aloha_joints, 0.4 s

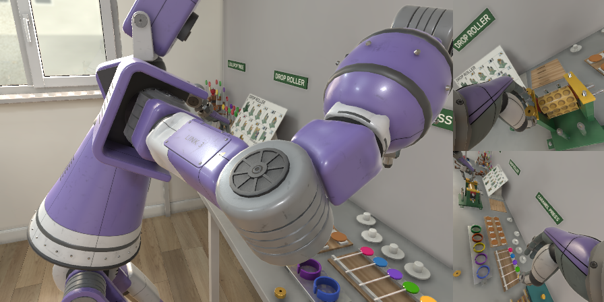R joints 84 82 -32 106 105 -85 -14, 422 -349 394, 1 0 -100, 76 64 0, 37, tips 15 21 124, 23 73 125, 6 73 125, -10 40 66. L joints 124 104 -116 127 53 -54 47, 377 419 174, -1 0 -100, -98 -21 1, 18, tips 16 -30 124, 24 -64 125, 6 -64 125, -10 -40 60. Torso joints 473. Base. Camera -26 -740 592, 32 88 -35, 94 -34 1
[2.167, 1.821, -2.028, 2.216, 0.929, -0.942, 0.815, 0.19, 0.016, -0.030, 0.124, 0.024, -0.064, 0.125, 0.006, -0.064, 0.125, -0.010, -0.040, 0.060, 1.471, 1.427, -0.567, 1.848, 1.833, -1.487, -0.248, 0.39, 0.015, 0.021, 0.124, 0.023, 0.073, 0.125, 0.006, 0.073, 0.125, -0.010, 0.040, 0.066, 0.473, 0.000, 0.000, 0.000]

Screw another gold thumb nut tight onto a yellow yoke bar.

[2.126, 1.802, -1.964, 1.957, 1.701, -0.795, -0.415, 0.04, 0.017, -0.047, 0.118, 0.023, -0.054, 0.122, 0.006, -0.056, 0.122, -0.010, -0.041, 0.058, 1.475, 1.425, -0.565, 1.849, 1.831, -1.491, -0.245, 0.39, 0.015, 0.021, 0.124, 0.023, 0.073, 0.125, 0.006, 0.074, 0.125, -0.010, 0.040, 0.066, 0.473, 0.000, 0.000, 0.000]
